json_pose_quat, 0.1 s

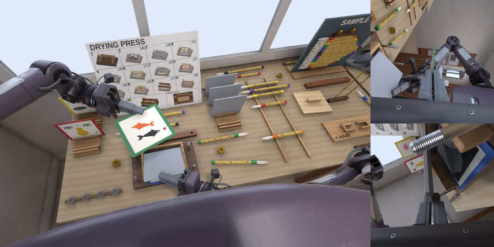R 279 25 875, 57 79 -24, -39 -1 -92, 3. L 450 58 1011, -46 -87 -15, -8 -13 99, 2. Base. Head -12 59. Camera 121 -13 1456, 50 -10 -86, -20 -98 0
{"right": {"position": [0.279, 0.025, 0.875], "rotation": [0.607, -0.703, 0.359, -0.095], "gripper": 0.003}, "left": {"position": [0.450, 0.058, 1.011], "rotation": [0.634, 0.734, -0.188, -0.154], "gripper": 0.002}, "base": [0.000, 0.000, 0.000], "head": [-0.202, 1.030]}

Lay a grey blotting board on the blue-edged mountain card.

{"right": {"position": [0.279, 0.025, 0.858], "rotation": [0.606, -0.702, 0.362, -0.097], "gripper": 0.000}, "left": {"position": [0.450, 0.058, 1.012], "rotation": [0.634, 0.734, -0.188, -0.153], "gripper": 0.000}, "head": [-0.199, 1.027]}
